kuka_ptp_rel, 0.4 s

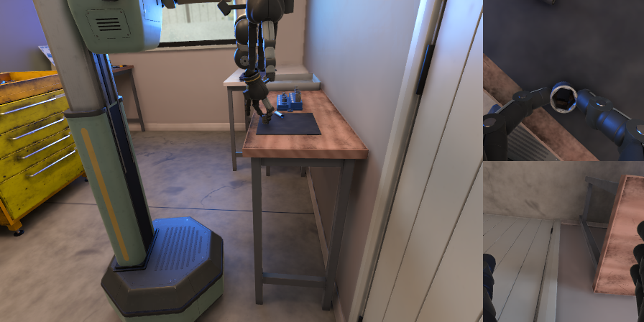R joints 138 56 -133 124 -76 20 61, 436 -314 1062, 0 0 -100, 0 100 0, 126, tips 0 -75 145, 23 74 147, 0 74 147, -23 74 147. L joints 93 4 -122 103 -72 -20 -51, 485 55 840, 31 18 -93, 50 -87 -1, 19, tips 0 20 144, 23 -89 140, 0 -17 146, -23 -87 140. Torso joints 767. Base. Camera 354 -914 1128, 3 90 -44, 100 -5 -5

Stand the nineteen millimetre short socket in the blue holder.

R: PTP_REL {A1 -0.04, A2 -0.11, A3 0.04, A4 -0.03, A5 0.02, A6 0.03, A7 0.07}
L: PTP_REL {A1 4.57, A2 8.79, A3 0.19, A4 3.92, A5 0.99, A6 1.45, A7 -6.12}
L: GRIP(4.1)
L: SET_index({index_x 0.0, index_y 2.3, index_z 1.6})
L: SET_ring({ring_x 0.0, ring_y 6.8, ring_z 4.2})
